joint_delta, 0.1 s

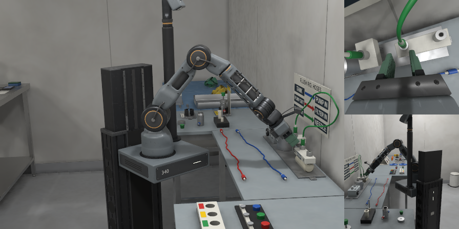R joints -45 31 105 59 7 -60, 455 418 113, 39 53 -75, 76 -65 -6, 36. Torso joints 506. Base. Camera 1571 -1023 665, -78 58 -23, 60 80 -4

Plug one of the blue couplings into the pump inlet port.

R498464550597539480500 B500500500
